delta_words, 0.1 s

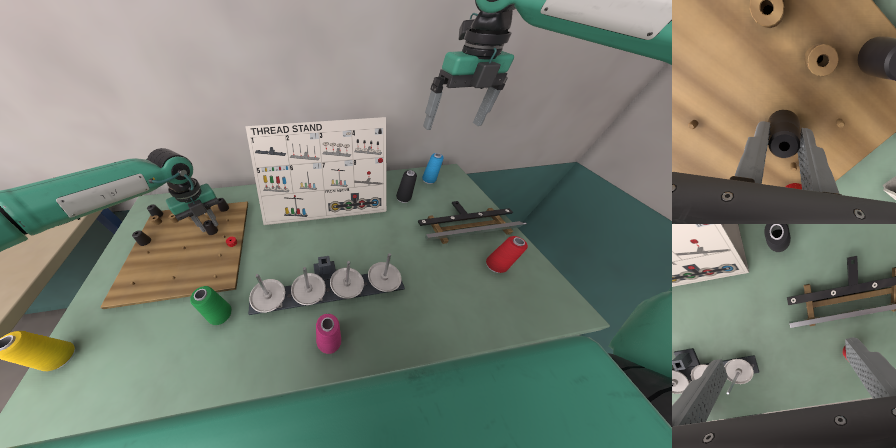R 261 213 500, 0 100 0, 99 0 16, 110. L -391 511 461, 1 100 1, 77 -1 64, 27. Base. Camera 1315, 0 74 67, 100 0 0

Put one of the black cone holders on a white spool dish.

R right 0 tipaway 0 L right 7 up 21 near 2 close 10
